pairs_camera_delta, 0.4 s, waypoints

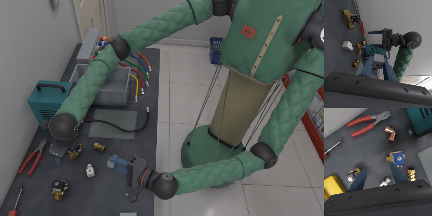R -387 183 918, -30 59 75, 28 -70 66, 64. L -178 201 846, -91 -30 30, 11 -84 -53, 27. Camera 940, 7 -67 -74

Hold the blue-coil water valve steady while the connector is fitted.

R: position x=+2 y=-6 z=+6 rotation rx=+0.0 ry=+0.2 rz=+0.2 | L: position x=-1 y=+0 z=+0 grip=-27
